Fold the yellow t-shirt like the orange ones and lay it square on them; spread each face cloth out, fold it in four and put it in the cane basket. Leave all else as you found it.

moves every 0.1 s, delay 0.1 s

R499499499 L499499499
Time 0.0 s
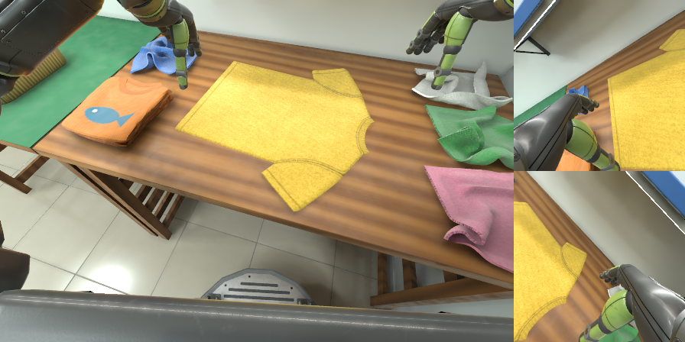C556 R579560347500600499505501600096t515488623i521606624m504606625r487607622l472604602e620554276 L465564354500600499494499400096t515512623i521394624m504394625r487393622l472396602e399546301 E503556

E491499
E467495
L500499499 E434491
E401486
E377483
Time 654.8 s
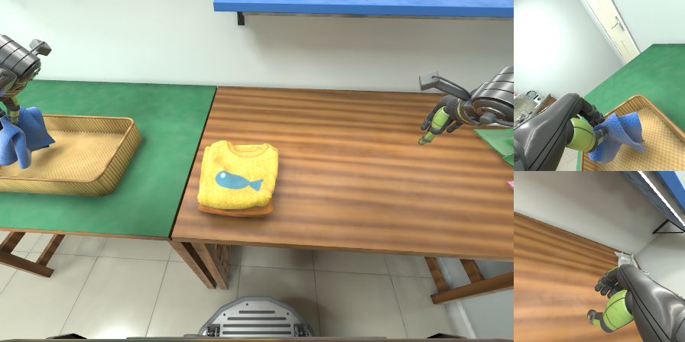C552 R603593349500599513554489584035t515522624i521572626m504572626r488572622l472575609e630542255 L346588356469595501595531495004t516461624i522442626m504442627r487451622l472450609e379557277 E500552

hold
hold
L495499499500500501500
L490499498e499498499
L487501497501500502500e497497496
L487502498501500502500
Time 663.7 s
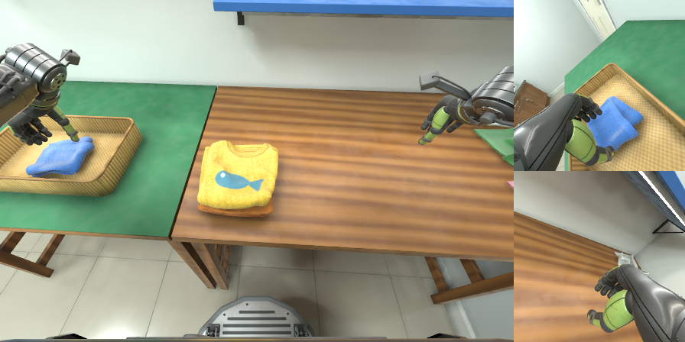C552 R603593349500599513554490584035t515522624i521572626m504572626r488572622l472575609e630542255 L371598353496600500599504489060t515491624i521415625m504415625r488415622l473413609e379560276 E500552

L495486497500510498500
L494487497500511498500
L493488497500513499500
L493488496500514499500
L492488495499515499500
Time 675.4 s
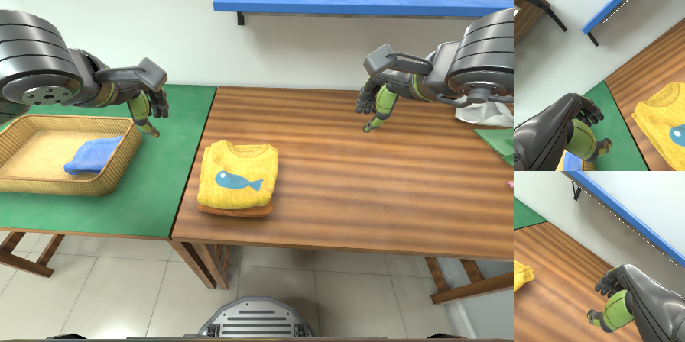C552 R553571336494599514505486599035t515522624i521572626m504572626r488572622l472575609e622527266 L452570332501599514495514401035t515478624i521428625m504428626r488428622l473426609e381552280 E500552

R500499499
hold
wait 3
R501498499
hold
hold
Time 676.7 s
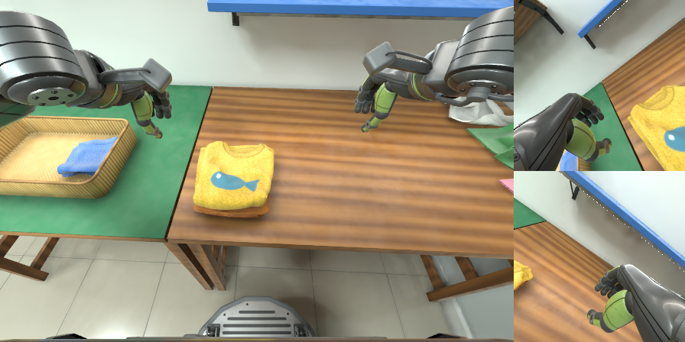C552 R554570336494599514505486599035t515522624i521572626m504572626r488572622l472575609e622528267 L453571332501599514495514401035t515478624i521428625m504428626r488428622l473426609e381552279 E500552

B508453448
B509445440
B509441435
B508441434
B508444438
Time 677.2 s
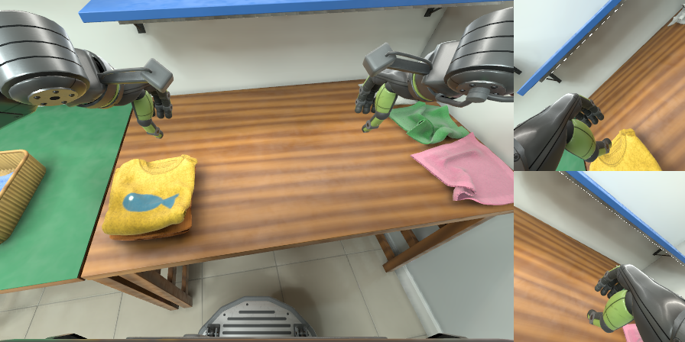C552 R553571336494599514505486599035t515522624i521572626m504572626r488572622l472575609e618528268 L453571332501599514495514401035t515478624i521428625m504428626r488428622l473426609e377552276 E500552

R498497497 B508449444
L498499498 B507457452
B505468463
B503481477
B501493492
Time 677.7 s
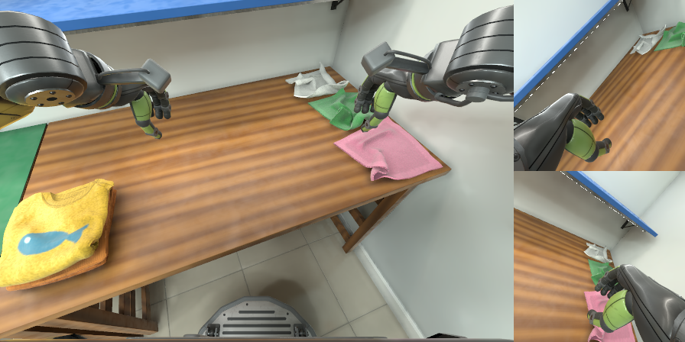C552 R552571336493599514505486599035t515522624i521572626m504572626r488572622l472575609e618527266 L452570332500599514495514401035t515478624i521428625m504428626r488428622l473426609e378552278 E500552

hold
hold
hold
hold
hold
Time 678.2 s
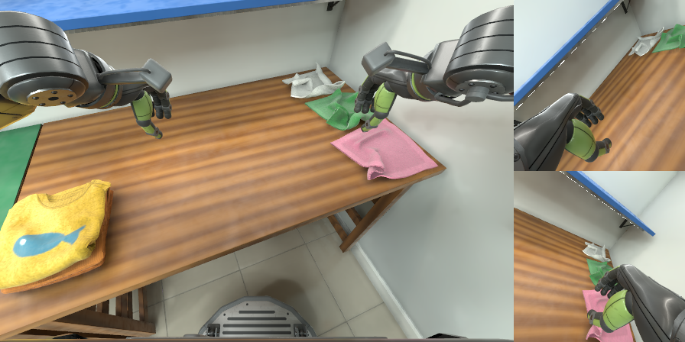C552 R553570337494599514505486599035t515522624i521572626m504572626r488572622l472575609e622527266 L453571332501599514495514401035t515478624i521428625m504428626r488428622l473426609e382552280 E500552

hold
hold
R500499500m500501500r500501500 L498499498
R503503504499499500500t500488500i500513500m500513500r500513500l500512500 L493499496500499500500
R507509508499498500500t500485500i500515500m500515500r500513500l501512500 L487500493500498500500
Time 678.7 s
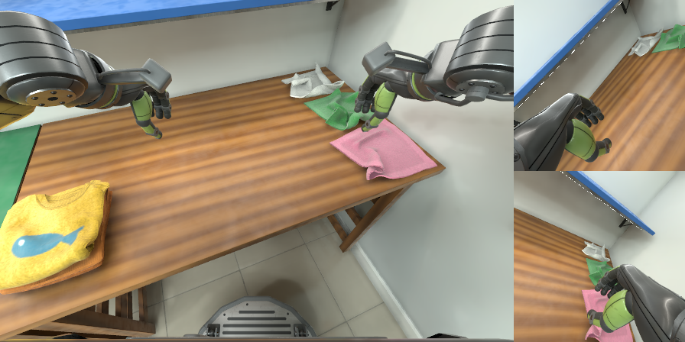C552 R553571337494599514505486599036t515521624i521572626m504572626r488573622l472575609e622527266 L452570332501599514495514401035t515478624i521428625m504428626r488428622l473426609e381552280 E500552

R510514513498496499500r500512499 L480501489500497500500
R513518518497495499500l501503500 L474501485500497500500
R513520519498495499500 L471500484500496500500
R513521518498495499500r500501500l500501500 L471501484500496500500
R513521517498495499500l500502500 L471501484500496500500
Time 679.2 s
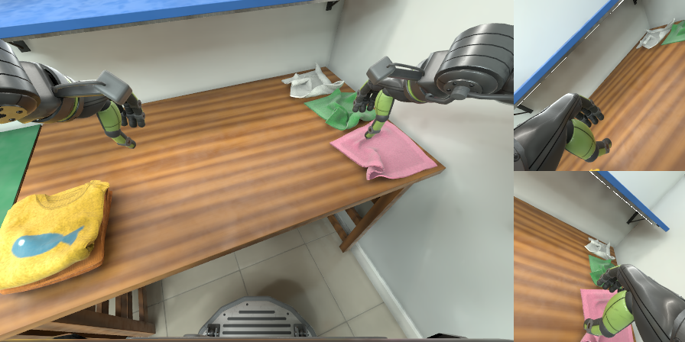C552 R560580346495599509497491600065t515507624i521587626m504587626r488587621l473588609e623532267 L439571325500599514502514401035t515478624i521428625m504428626r488428622l473426609e373552268 E500552

R512521516498496499500 L471501483500496500500
R511521515498497499500 L471501483500497500500
R509521514499497499500 L472501483499497500500
R509521513499497499500e497503507 L472501484499496500500
R508521511499497499500 L473502484500496500500
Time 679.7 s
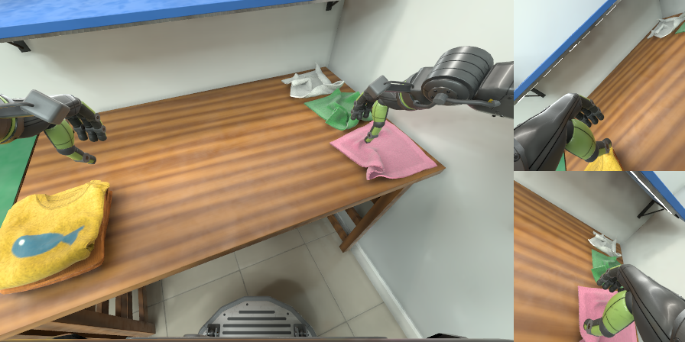C552 R566592354496600505489495599065t515507624i521587626m504587626r488587621l473589609e622536271 L424572317499599514508514401035t515478624i521428625m504428626r488428622l473426609e366551245 E500552

R507521510499498500500 L472502483500497500500
R506522509498498500500 L472502483500497500500
R506522509 L472501483500497500500e504498455
R506522508499499500500 L472502483500497500500e507500457
R505522507499499500500 L473502483500497500500e510496458
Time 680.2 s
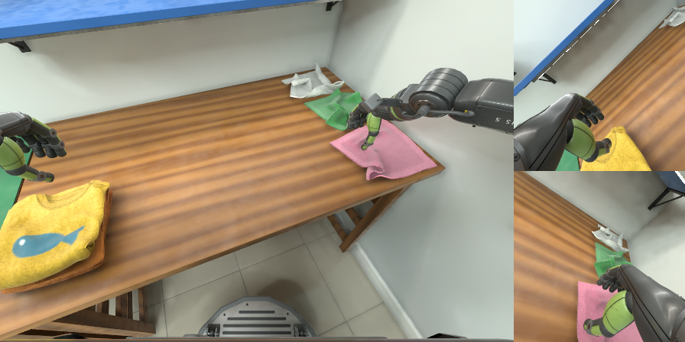C552 R569605360496600501486498599065t515507624i521587626m504587626r488587621l473589609e620539275 L408574308498599514514514402035t515478624i521428625m504428626r488428622l473426609e366548220 E500552

R505522507499499500500 L474502482500497500500e512496460
R504521506 L476502484500497500500e512498466
R503518504 L479502487e511499473
R502513503 L485501490500499500500e508502480
R501509502500500500500 L490500493500499500500
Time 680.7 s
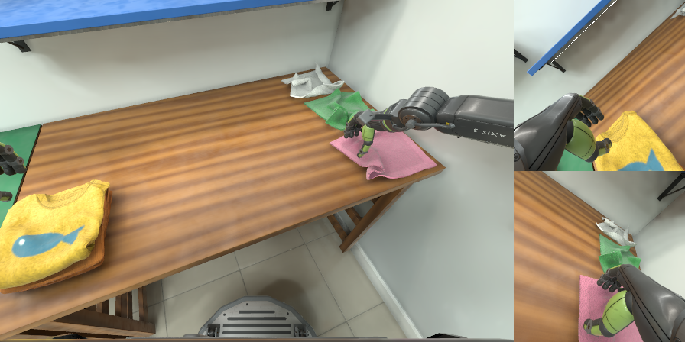C552 R571616363496600500484500599065t515507624i521587626m504587626r488587621l473589609e618543279 L395575300498599514519514403035t515478624i521428625m504428626r488428622l473426609e372547201 E500552

L494500496
L498500499
hold
hold
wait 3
L501500501
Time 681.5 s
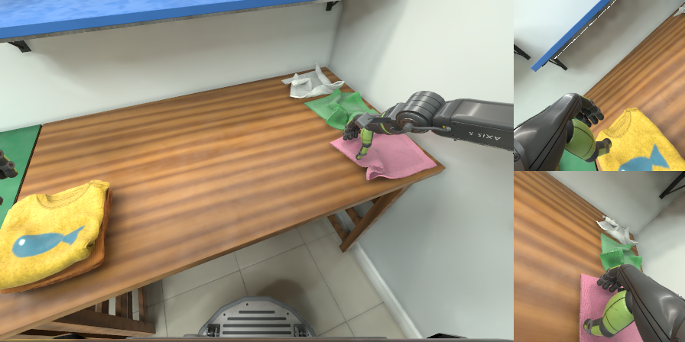C552 R571618363496600500484500599065t515507624i521587626m504587626r488587621l473589609e618544280 L393575298498599514519514403035t515478624i521428625m504428626r488428622l473426609e374547197 E500552

hold
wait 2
R500500500
R500501500
R500502500
R500502500
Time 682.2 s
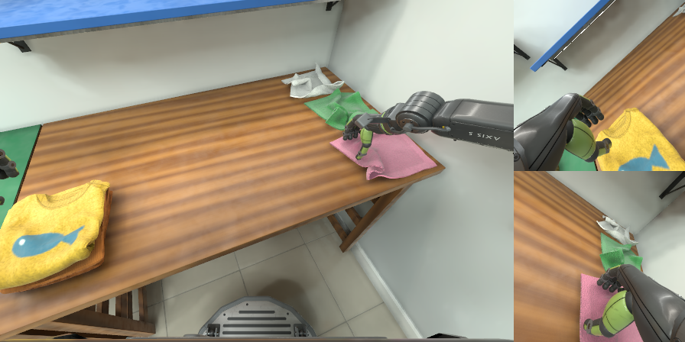C552 R571618363496600500484500599065t515507624i521587626m504587626r488587621l473589609e618544280 L393576299498599514519514403035t515478624i521428625m504428626r488428622l473426609e374547198 E500552

hold
R500501500
R500502500
hold
R497501498
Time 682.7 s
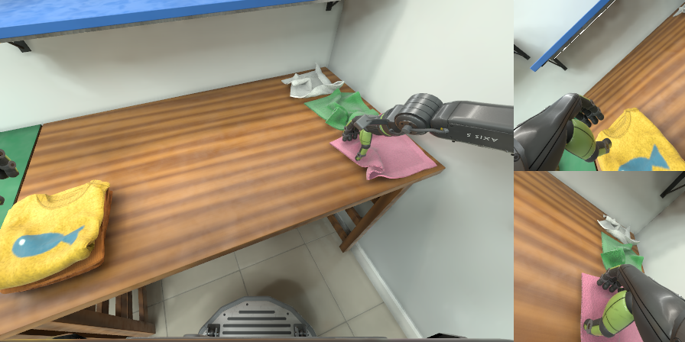C552 R571619363496600500484500599065t515507624i521587626m504587626r488587621l473589609e618545280 L393576299498599514519514403035t515478624i521428625m504428626r488428622l473426609e374547197 E500552

R491502496
R482503493
R474503490
R470504487 L500499500
R469505487
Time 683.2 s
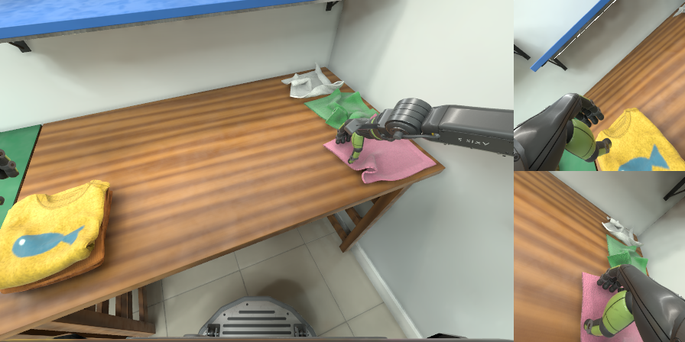C552 R564620361496600500484499599065t514507624i521587626m504587625r488587621l473589609e617545282 L393576299497599514519514403035t515478624i521428625m504428626r488428622l473426609e374547198 E500552

R468504486i501500500
R468503486t502500501m501500500
R469503487
R468502487t503500501
R468502487t503500500r500496500l500497500
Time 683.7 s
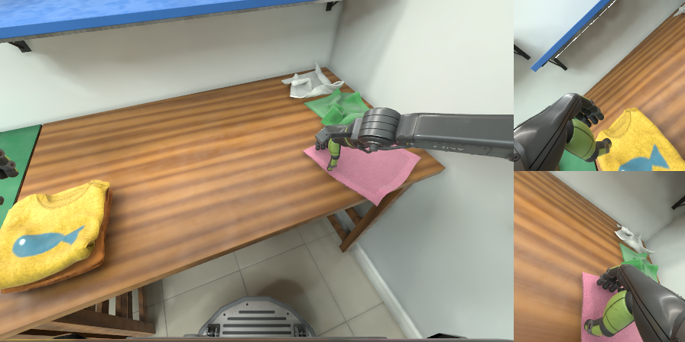C552 R548620354497600500484499599065t513506625i521587626m504587625r488587621l473589609e612546287 L393575299498599514519514403035t515478624i521428625m504428626r488428622l473426609e374547198 E500552

R468502488t502507500i500496500m500498500r500494500l500494500
R468501489t502517499i499491500m500495500r500495500
R468501489t502524497i499487499m500493499r500497500
R467501490t501516498m500492499r500495500l500496500
R467501491i500492499m500491499r500491500l500491500
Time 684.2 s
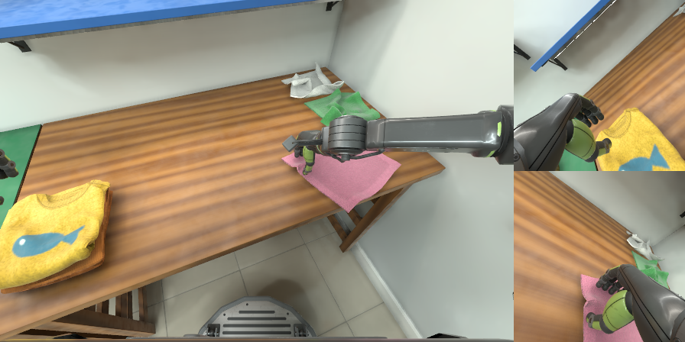C552 R530620348497600500484499599044t515521624i521579625m504582625r488582621l473583609e604547295 L393576299498599514519514403035t515478624i521428625m504428626r488428622l473426609e374547198 E500552

R468501491t500499500m500493500r500489500l500489500
R468501491t500497501m500495501r500491500l500491500
R468501491t500496501m500497501r500494500
R468501492i500500501l500497500
R469501493t500497501r500498500l500498500
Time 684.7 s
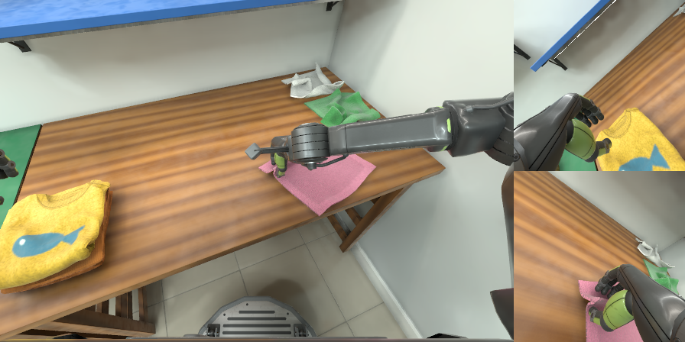C552 R512620343496600500484499599030t515526623i521571624m504572625r488569621l473571609e591549304 L393576299498599514519514403035t515478624i521428625m504428626r488428622l473426609e374547198 E500552

R468501493499499500500m500499500r500498500l500498500
R468501493i501499500r500498500l500498500
R468501494m500498500r500498500l500498500
R468500495
R468500496r500499500l500499500
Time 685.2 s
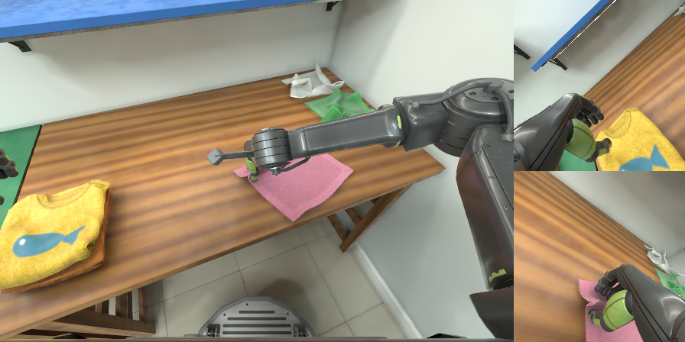C552 R495620340497600500484500599032t514523624i521570625m504570625r488566621l473568609e575550310 L394576299498599514519514403035t515478624i521428625m504428626r488428622l473426609e374547198 E500552

R468500497500499500500l500499500
R467501497r500499500
R467501497
R467500497
R467500498500499500500
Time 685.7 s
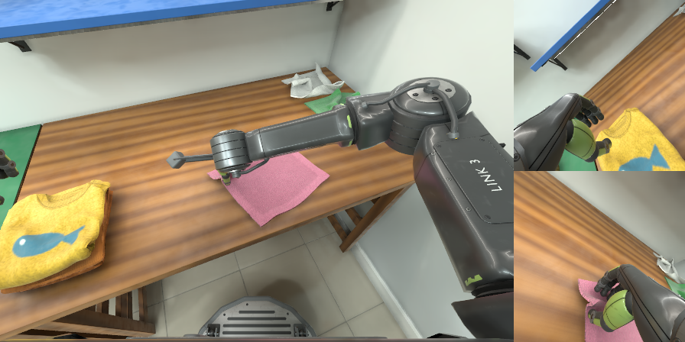C552 R477620338497600499483500598031t514523624i521570625m504569625r488564621l473567609e558552312 L394576299498599514519514403035t515478624i521428625m504428626r488428622l473426609e374547198 E500552

R467500499
R467500500
R467500501500499501500
R469500501
R472500500500499500500
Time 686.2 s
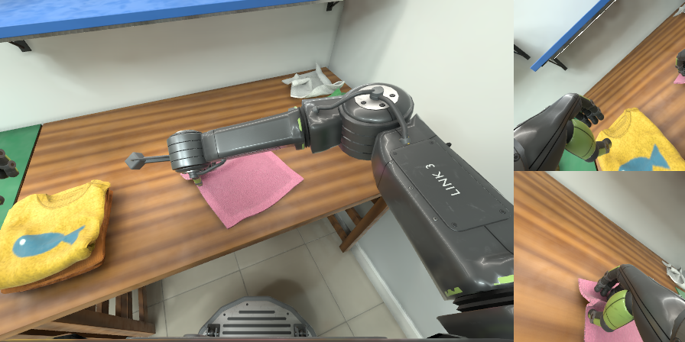C552 R459620337497600499481500598031t514523624i521570625m504569625r488564621l473567609e540553311 L394576299498599514519514403035t515478624i521428625m504428626r488428622l473426609e374547198 E500552

R477500500
R484500501
R491500501
hold
hold
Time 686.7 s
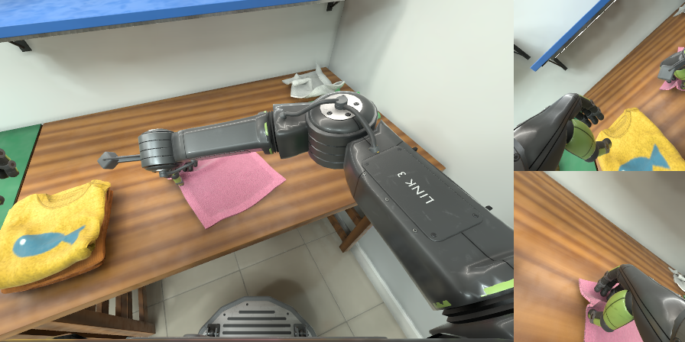C552 R447620337498600499481501598031t514523624i521570625m504569625r488564621l473567609e530555308 L394576299498599514519514403035t515478624i521428625m504428626r488428622l473426609e374547198 E500552

hold
R502500502t501498500i500502501m500502501r500503501l500502501
R501500503t501490500i500511501m500511501r500513502l500509501
R501500504t500481500i500520500m500520501r500521501l498523499
R501500504t500480500i500521500m500519501r500524499l498525497
R501500504t500483499i500517499m500518499l501517497
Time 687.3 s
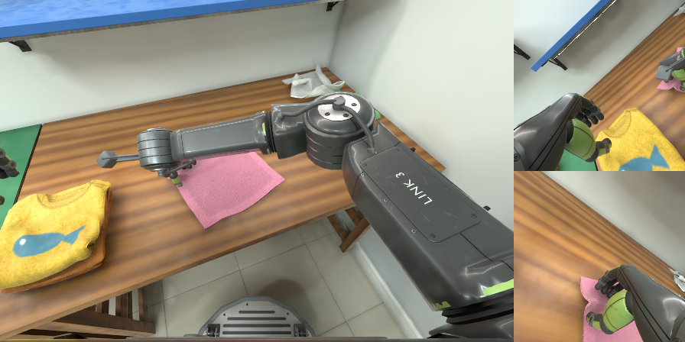C552 R447620338497600499480500598050t515514625i521579626m504578626r488576623l472577610e529555308 L394576299498599514519514403035t515478624i521428625m504428626r488428622l473426609e374547198 E500552

R501500504t500489499i499511499m500513499r500510499l502507498
R502500504t501493499i499507499m500511499
R501500504t500497500
R501500504t500503501i500499500m500502500r500497500l500497501
R501500503t500513501i500493501m500495500r500496500
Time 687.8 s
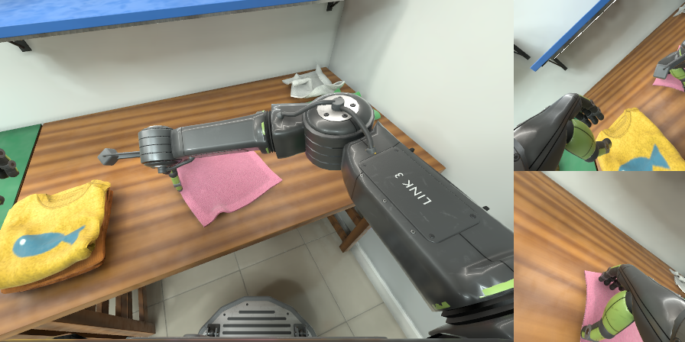C552 R447620340497600499481500598087t515496624i520598625m504598625r488594622l473595607e529555308 L394576299498599514519514403035t515478624i521428625m504428626r488428622l473426609e374547198 E500552

R501501503t501524501i500487502m500491501
R500501503t501533498i500482501m500489500
R500501503500499500500t501523498m500491500r500497500l500497501
R500502502t500511498i500490499m500491500r500491500l500492501
R501501502t500502499i500491499m500490500r500485500l500486501
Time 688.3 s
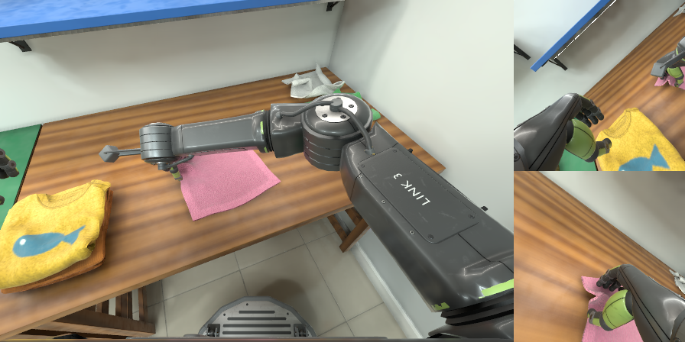C552 R446620342497600499480500598043t516527624i520582626m504587625r488590622l472591608e528555308 L394576299498599514519514403035t515478624i521428625m504428626r488428622l473426609e374547198 E500552

R500501502t500498500m500491500r500486500l500487500
R500501502t500497500m500493500r500490500l500491500
Rm500495500r500494500l500494500
Rt499497501r500496500
hold
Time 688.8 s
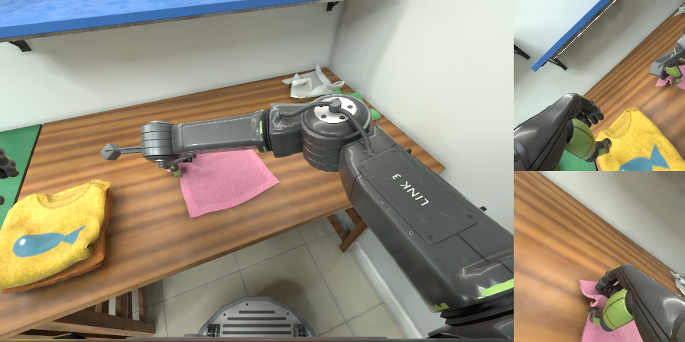C552 R446620343497600500480500598033t516526623i520574625m504576625r488572622l472574609e528555308 L394576299498599514519514403035t515478624i521428625m504428626r488428622l473426609e374547198 E500552

Rr500498500l500498500
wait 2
R501498500t500498500r500499500l500499500
R501497499e500505500
R501497500e500509500
R501496500e501507500 Le500498498
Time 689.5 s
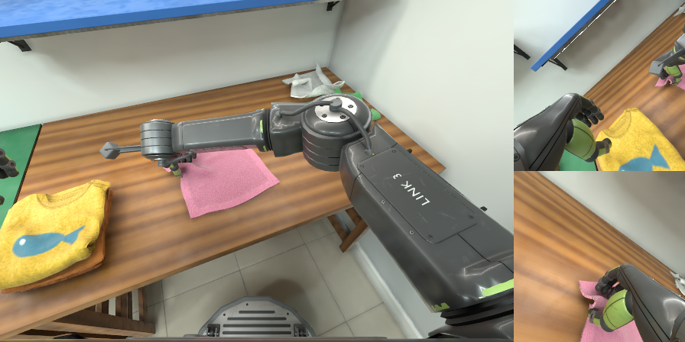C552 R446619343497600499480500598035t515524624i520573625m504574625r488568622l472571609e528555308 L394575298498599514519514403035t515478624i521428625m504428626r488428622l473426609e374547198 E500552

R502494501e500504500
R502495501e500504500 Le501496499
Rt500487500i501511500m500510500r500512500l500516500
Rt500477500i501520500m500520500r500522501l499522499
Rl500519498
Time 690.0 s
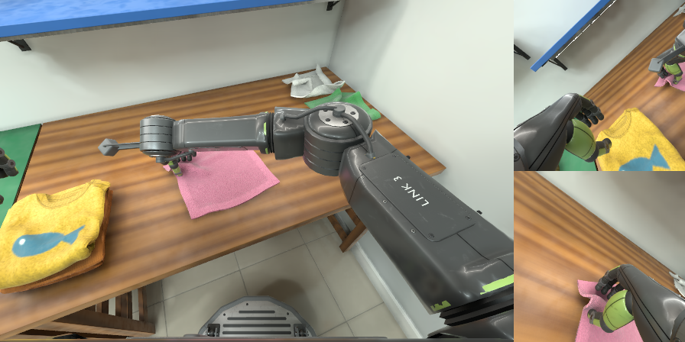C552 R446618344497600499480500598040t515521624i521576625m504576625r488571622l472574610e529558308 L394575299498599514519514403035t515478624i521428625m504428626r488428622l473426609e374546198 E500552

Rm500510500r500515499l501508498
Rt500496500r500507499l501504498
hold
Rl500502499
hold
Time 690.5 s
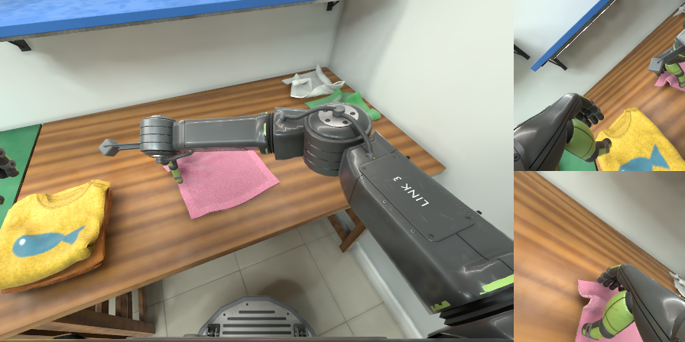C552 R446618344497600499480500598078t515500624i522593625m504593625r488594622l473592608e529558308 L394575299498599514519514403035t515478624i521428625m504428626r488428622l473426609e374546198 E500552

hold
R501496500
R501493500e500504499
R501489500e500504499 Le501501500
R501488500e499500500
R501488500e499497500
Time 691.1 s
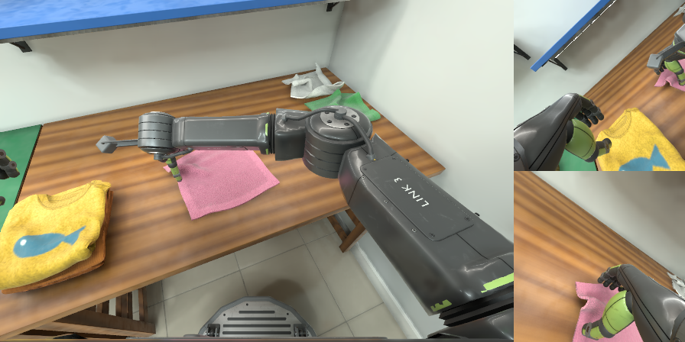C552 R446615344497600499480500598078t515500624i522593625m504593625r488594622l473592608e530559308 L394576298498599514519514403035t515478624i521428625m504428626r488428622l473426609e374546197 E500552

R500488500e498498499
R501491500e497496500
R501495500e497496500
R501497500e499500499
Le501497500
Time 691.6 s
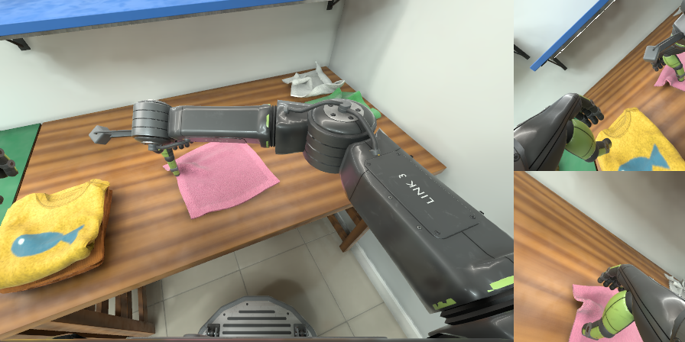C552 R446610344497600499480500598078t515500624i522593625m504593625r488594622l473592608e530557308 L394575299498599514519514403035t515478624i521428625m504428626r488428622l473426609e374547198 E500552

hold
hold
hold
hold
R500499499497497500500t500513500i499488500m500488500r500489500l499494501
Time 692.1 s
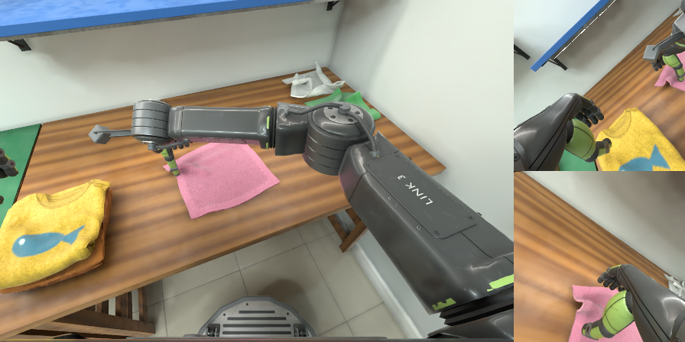C552 R446610344497600499480500598078t515500624i522593625m504593625r488594622l473592608e530558308 L394575299498599514519514403035t515478624i521428625m504428626r488428622l473426609e374547198 E500552

R499499499495493499500l499494501
R498499499493489498500t500512500i500489500m500489500r500489500l500496500
R496499498491486498500t500509500m500498500r500494500l500497499
R496500498491486497500t500502500m500498500l499503498
R497501499492488497500t501511498i500493499m500496499l499499498
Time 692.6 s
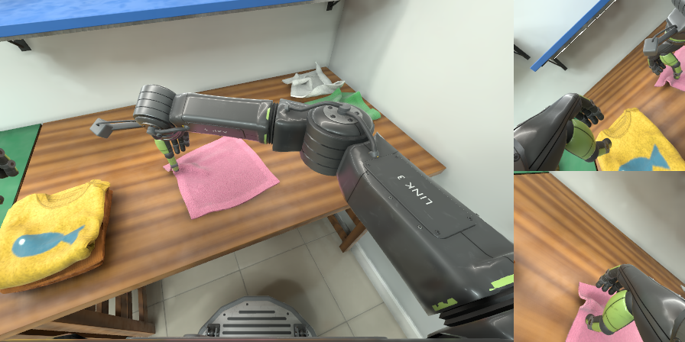C552 R445610343503599485461515591050t515516624i521580625m504581625r488580622l473583610e528558307 L394575299498599514519514403035t515478624i521428625m504428626r488428622l473426609e374547198 E500552

R497501499493490497500t500499500i500499500m500499500
R498501498494491497500t500497500i500501500m500500501l500498500
R499501498495493498500m500501501
R499501499497495498500
R500502499498497499500
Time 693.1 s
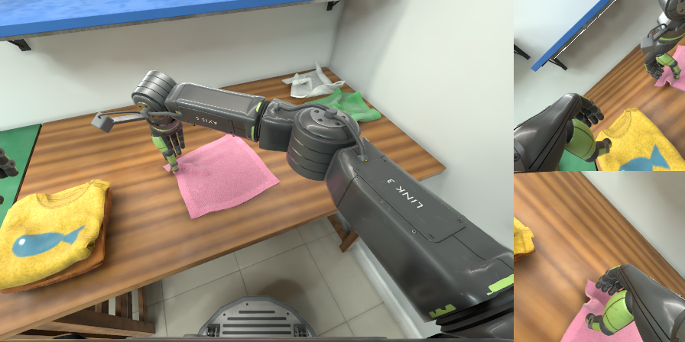C552 R444611342510597476449526582049t515515624i521579625m504580626r488580622l472582609e524558306 L394575298498599514519514403035t515478624i521428625m504428626r488428622l473426609e375547198 E500552

R500503499499498499500
R501506500
R501508500
R501507500
R501505500
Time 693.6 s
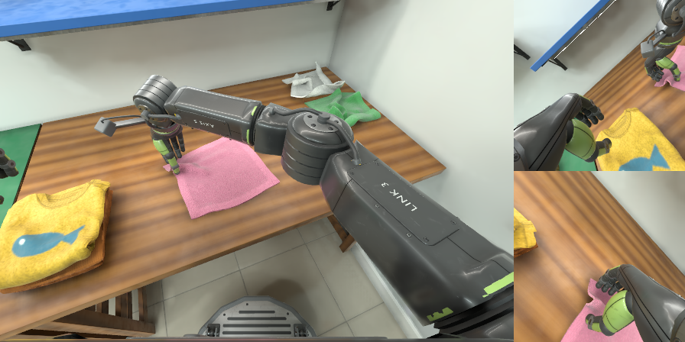C552 R443614342512596475447528580050t515514624i521579625m504580626r488580622l473582609e522560305 L394575298498599514519514403035t515478624i521428625m504428626r488428622l473426609e375547198 E500552

hold
hold
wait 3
R502500500
hold
hold
